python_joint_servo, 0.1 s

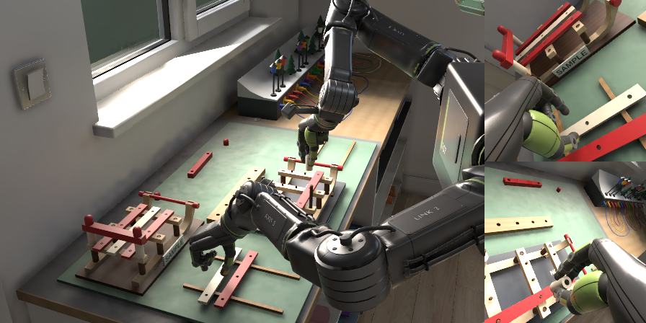R joints 117 32 -117 129 -93 101 -22, 374 -192 163, 0 0 -100, 38 -92 0, 9, tips 15 35 124, 24 57 126, 6 59 125, -10 43 56, -22 42 51. L joints 77 35 -92 95 48 -58 57, 560 100 48, 0 0 -100, -97 26 0, 16, tips 15 -25 124, 15 -69 126, 7 -43 74, -10 -40 66, -22 -40 59. Torso joints 335. Base. Camera 367 988 763, 13 -88 -46, -99 -13 -2
right.servo_j([2.037, 0.554, -2.044, 2.246, -1.628, 1.771, -0.377])
right.gripper.move(0.009)
right.move_thumb(0.015, 0.035, 0.124)
right.move_index(0.024, 0.057, 0.126)
right.move_middle(0.006, 0.059, 0.125)
right.move_ring(-0.010, 0.043, 0.056)
right.move_little(-0.022, 0.042, 0.051)
left.servo_j([1.347, 0.617, -1.611, 1.665, 0.830, -1.004, 1.002])
left.gripper.move(0.016)
left.move_thumb(0.015, -0.025, 0.124)
left.move_index(0.015, -0.069, 0.126)
left.move_middle(0.007, -0.043, 0.074)
left.move_ring(-0.010, -0.040, 0.066)
left.move_little(-0.022, -0.040, 0.059)
torso.move(0.335)
base.move(0.000, 0.000, 0.000)

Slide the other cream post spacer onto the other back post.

right.servo_j([2.065, 0.403, -1.997, 2.207, -1.545, 1.751, -0.351])
right.gripper.move(0.000)
right.move_thumb(0.016, 0.046, 0.121)
right.move_index(0.023, 0.051, 0.124)
right.move_middle(0.006, 0.053, 0.123)
right.move_ring(-0.010, 0.042, 0.056)
right.move_little(-0.021, 0.042, 0.051)
left.servo_j([1.347, 0.617, -1.611, 1.665, 0.831, -1.005, 1.002])
left.move_index(0.015, -0.068, 0.126)
left.move_middle(0.006, -0.043, 0.074)
torso.move(0.334)
